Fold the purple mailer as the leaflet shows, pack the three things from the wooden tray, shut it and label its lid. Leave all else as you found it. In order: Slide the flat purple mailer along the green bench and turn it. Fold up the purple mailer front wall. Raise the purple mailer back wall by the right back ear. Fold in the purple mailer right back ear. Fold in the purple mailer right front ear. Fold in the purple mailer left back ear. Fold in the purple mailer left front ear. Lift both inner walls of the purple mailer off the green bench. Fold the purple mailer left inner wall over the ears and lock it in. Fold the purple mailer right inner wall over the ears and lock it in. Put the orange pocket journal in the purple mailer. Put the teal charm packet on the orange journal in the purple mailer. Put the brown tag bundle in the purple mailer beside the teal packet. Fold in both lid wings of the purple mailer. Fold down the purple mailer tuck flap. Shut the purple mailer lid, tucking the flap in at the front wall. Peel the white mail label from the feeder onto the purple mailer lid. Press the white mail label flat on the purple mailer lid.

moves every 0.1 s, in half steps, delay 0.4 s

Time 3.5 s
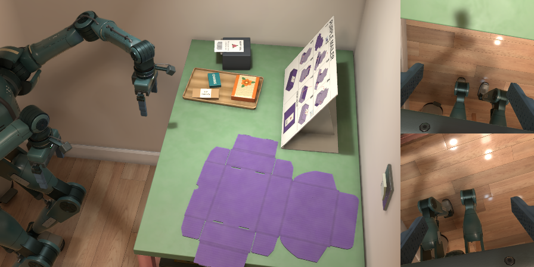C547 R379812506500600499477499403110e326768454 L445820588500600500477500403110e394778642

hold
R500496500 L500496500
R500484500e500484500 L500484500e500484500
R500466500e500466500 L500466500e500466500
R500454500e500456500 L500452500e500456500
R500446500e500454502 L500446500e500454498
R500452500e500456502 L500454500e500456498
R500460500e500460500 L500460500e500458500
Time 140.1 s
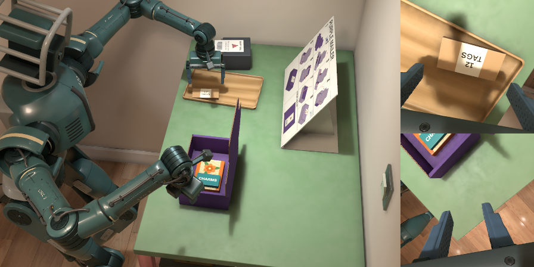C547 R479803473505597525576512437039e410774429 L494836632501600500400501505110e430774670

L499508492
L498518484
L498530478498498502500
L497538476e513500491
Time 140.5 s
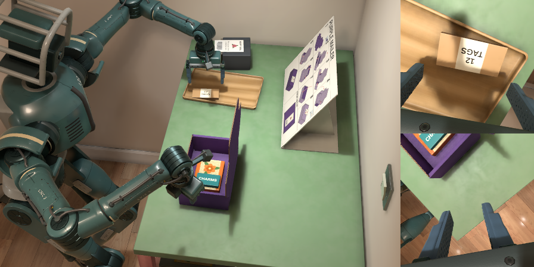C547 R479803473505597525576512437039e410774429 L494837633501600501400501508110e429775671

L498538484
L499530492
L498520498
L500512500
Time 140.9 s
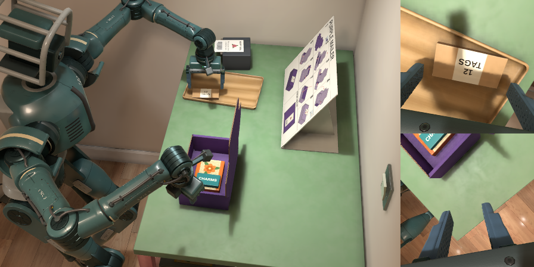C547 R479803473505597525576512437039e410774429 L494842630500600500400500507110e431776670

L500506500
hold
hold
L500500500500500500497
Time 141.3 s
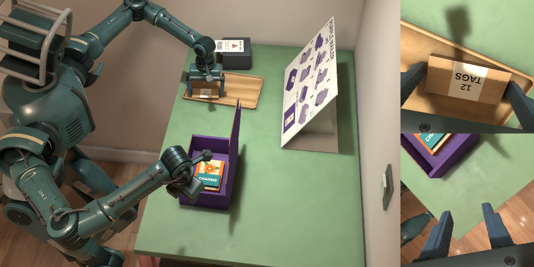C547 R479803473505597525576512437039e411774429 L493848628500600500400500507110e432776669

hold
L500500500500500500497
hold
L500500500500500500497
hold
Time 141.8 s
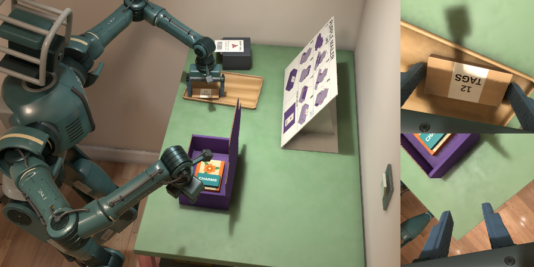C547 R479803473505597525576512437039e411774429 L493848628500600500400500507107e432777669

L500500500500500500497
hold
L500500500500500500497
hold
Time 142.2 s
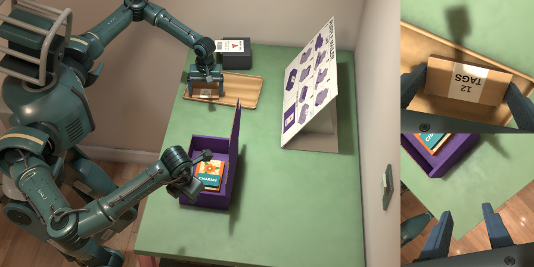C547 R479803473505597525576512437039e411774429 L493848628500600500400500507101e432777669

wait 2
L500490500
L500476500
L500460498
L501448492
L502444478
L503444457500502500500
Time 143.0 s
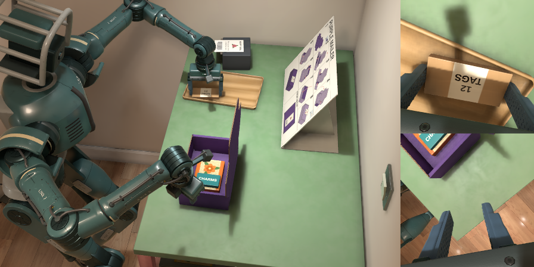C547 R479803473505597525576512437039e411774429 L493847628500600500400500507100e432776669

L503444437500504500500e529468471
L506446421500504500500e536466462
L505452411500504500500e539468456
L504460407500504500500e543474449
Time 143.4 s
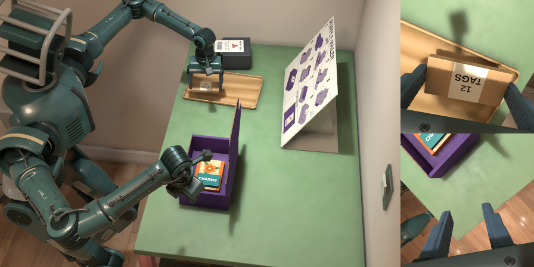C547 R479803473505597525576512437039e411774429 L494836624500600500400500507100e432774669

L506474403500506500500e544478443
L507488399498506500500e545480435
L507496397498506500500e545484429
L507496397e542488425
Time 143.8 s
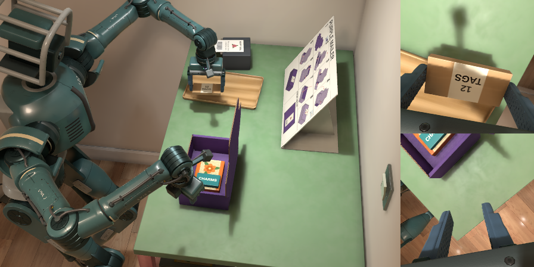C547 R479803473505597525576512437039e410774429 L494824607500600500401500510100e439767661

L505496397500504500500e540492421
L505498397500506500500e535494418
L503500397e529496416
L497498398498504500500e523498417
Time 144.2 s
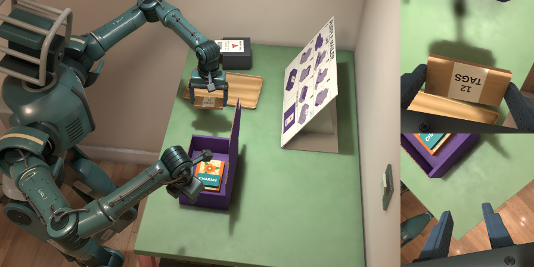C547 R479803473505597525576512437039e411774429 L496822584500600500401500514100e449763647

L491500398e519500415
L489502401e513500416
L491504413
L493508430
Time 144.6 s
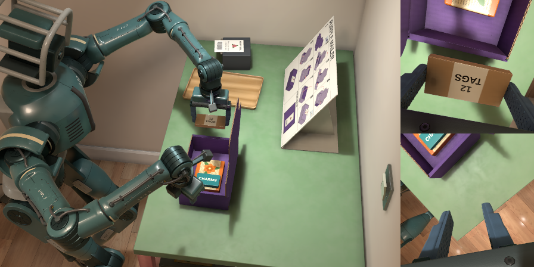C547 R479803473505597525576512437039e410774429 L497821562499600500402499518100e458761628

L497518456
L502526478
L503526492
L504524496
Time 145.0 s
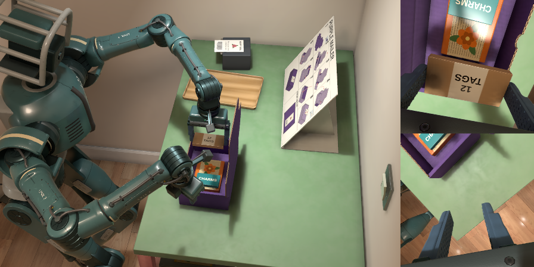C547 R479803472505597525576512437039e411774429 L495822541499600500402499519100e461761610

hold
L502504502
L500500502
hold
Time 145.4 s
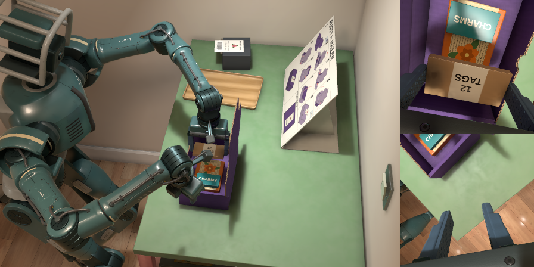C547 R479803473505597525576512437039e411774429 L495827536499600500402499519100e462765604

L500502500
L502510500
L504522500
L504540498e503514494
L502554498
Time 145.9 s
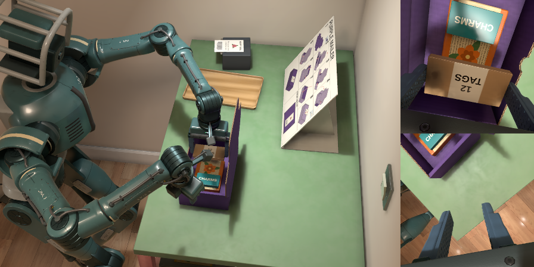C547 R479803473505597525576512437039e410774429 L495828536500600500402500519100e462766604

L500550500
L500538500
L500524500
L498514500500500500510
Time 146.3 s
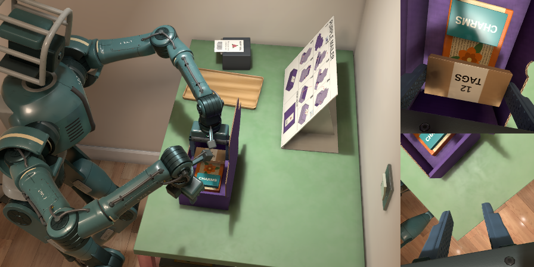C547 R479803473505597525576512437039e410774429 L496833536500600500402500519100e462768603

hold
L500502500
hold
hold
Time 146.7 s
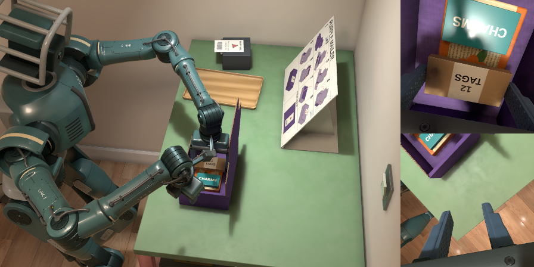C547 R479803473505597525576512437039e410774429 L496842536500600500402500519100e463773602

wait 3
L500488500
L500474500
L496450500
L490428503e491456509
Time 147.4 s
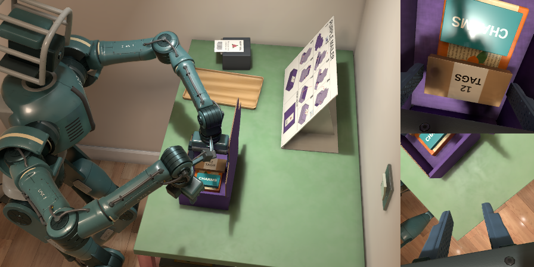C547 R479803473505597525576512437039e410774429 L496843536499600500402500519110e463773602

L487422505
L489426511500498500493
L494438523496494500500
L502450536494488503487
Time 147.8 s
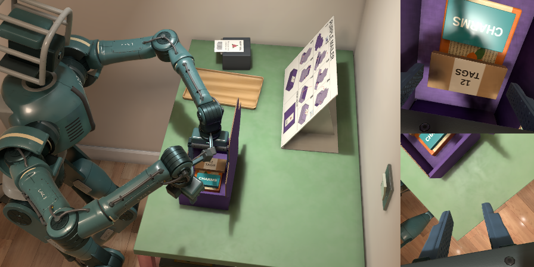C547 R479803473505597525576512437039e410774429 L495837536500600500402500519110e463770603

L507462550492484505500
L513468561490482505484e489488566
R506498503500496500500 L515470569488480505500e486490572
R513494507500492498500 L516472571488478505484e484496572
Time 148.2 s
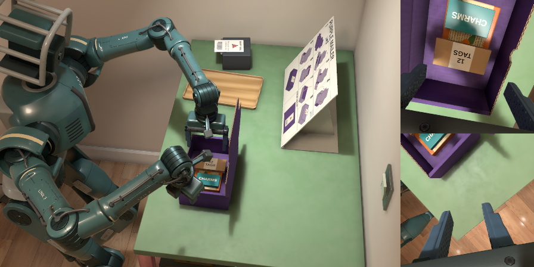C547 R479803472505597525576512437039e411774429 L493821539500600498401500516103e461762608

R523492512498488496500 L516472571488478505500e481498568
R532488517498484496503 L515470569488478505485
R536486518497482494500 L517470569488480505500
R538486518497480494500 L519472564488482505490
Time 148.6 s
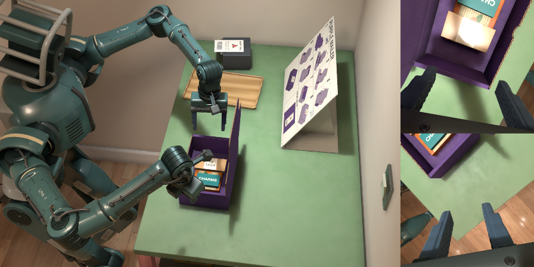C547 R479803473505597525577512438039e411774430 L495813552497600491400497503078e459759621

R536488516495480494500 L519474550490488505500
R536488516495482494500 L522476532494494503500
R538486516497482494500 L527476509498504498500
R538486518498480496500 L535474492499514494500
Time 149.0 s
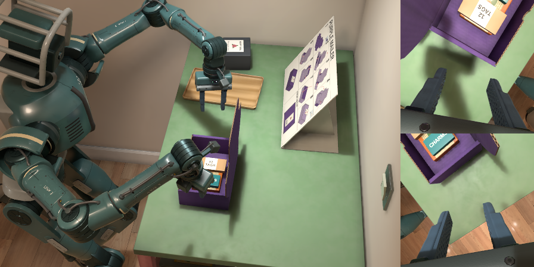C547 R485800476505597524584509447042e417772435 L499807567496598481401493487054e454759636

R536488518498480496500 L546472475501524494500e520486440
R536488518497482494503 L554468464503532492497e522484419
R536488516497482494500 L556466458503534490500
R534488514497482494500 L552470460503532490500
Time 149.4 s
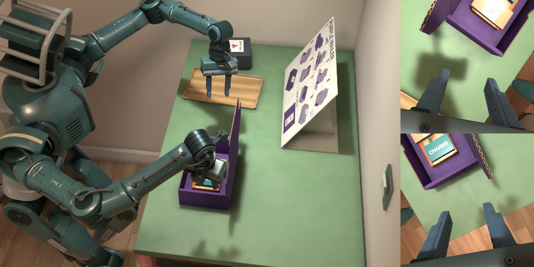C547 R494797480505597522591505460042e425769442 L504801575495597475402491483048e453760639

R528490513498486496500 L539478472501524492500
R517494508498492496500 L526486481501516494500
R509496505498496498500 L513494491
L504498496
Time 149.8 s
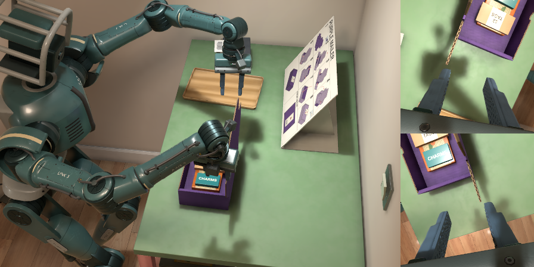C547 R501794484504598521596502474045e431767452 L515794568496597478400497505045e458757623

hold
hold
R500504500 L500502500
R500510500502500500496 L500508500500500500497
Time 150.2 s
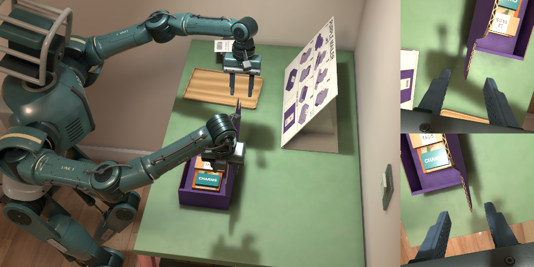C547 R506793486505598520598499481045e434765458 L521790563497598479402501518045e459757609

R502516502 L500516498
R502518504500500500497 L500520498500500500495
R502518504 L498520498
R502520504500500500497 L498520498500500500497
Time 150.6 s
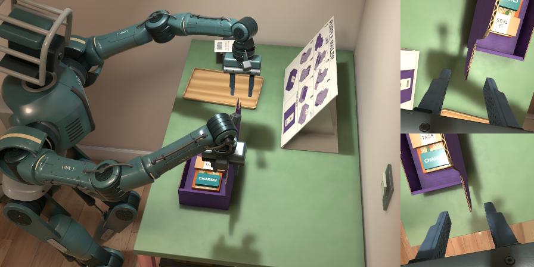C547 R506793486505598520598499481045e434765458 L521790563497598479402501518045e459757610

R502520504 L500520496
R502518502500500500497 L500518496500500500497
R500516502 L498516496
R500514504500500500497 L498516496500500500497
